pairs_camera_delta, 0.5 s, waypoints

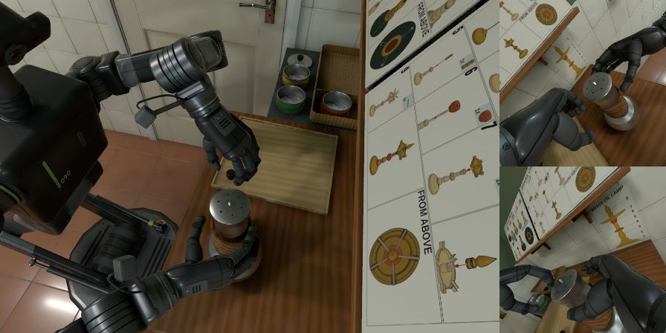R -44 113 562, 23 -59 77, 97 20 -13, 82, tips 15 -1 125, 21 95 125, 4 96 125, -13 97 121, -28 99 105. L -45 10 619, -2 60 80, -82 -47 34, 40, tips 16 -20 124, 21 -76 125, 4 -75 125, -13 -77 122, -27 -79 109. Base. Camera 760, 2 -60 -80

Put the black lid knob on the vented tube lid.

R: position x=+7 y=-20 z=+26 grip=-20 thumb thumb_x=+0 thumb_y=+12 thumb_z=+0 index index_x=+0 index_y=-9 index_z=+0 middle middle_x=+0 middle_y=-9 middle_z=+0 ring ring_x=+0 ring_y=-12 ring_z=+0 little little_x=+0 little_y=-12 little_z=+3 | L: position x=-7 y=-8 z=+129 rotation rx=+0.1 ry=+0.3 rz=+0.7 grip=+4 thumb thumb_x=-1 thumb_y=+3 thumb_z=+1 index index_x=+0 index_y=+0 index_z=+0 middle middle_x=+0 middle_y=-1 middle_z=+0 ring ring_x=+0 ring_y=+0 ring_z=+0 little little_x=+0 little_y=+0 little_z=+0 | base forward=+0 left=+0 turn_left=+0.0
